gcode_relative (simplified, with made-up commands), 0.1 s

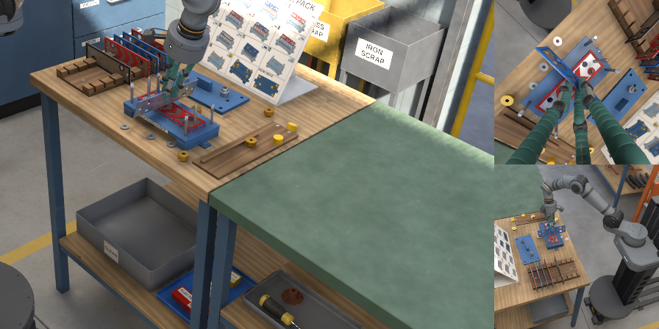R 494 -337 955, 0 31 -95, 0 95 31, 16. Base. Camera -554 -1477 1812, 64 52 -57, 68 -73 10

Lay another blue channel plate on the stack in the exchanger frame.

G91 G1 X0.0 Y0.0 Z0.0 A0.0 B0.0 C0.0 S29.7
